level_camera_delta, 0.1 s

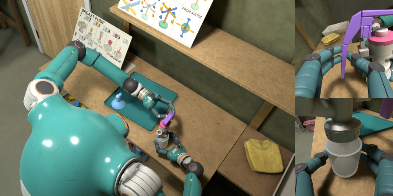R 137 1133 626, -53 31 79, 83 0 56, 55, tips 0 -36 145, 12 36 147, -12 37 146. L 168 1020 697, 81 19 -55, -58 30 -76, 4, tips 0 12 145, 12 -10 147, -12 -10 146. Base. Camera 1176, 5 79 61, 100 -6 0

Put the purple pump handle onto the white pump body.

R500500500500500500485t500527492i500479495m500476494 L502504500501499500496t500478488i500518491m500516492 B500500500
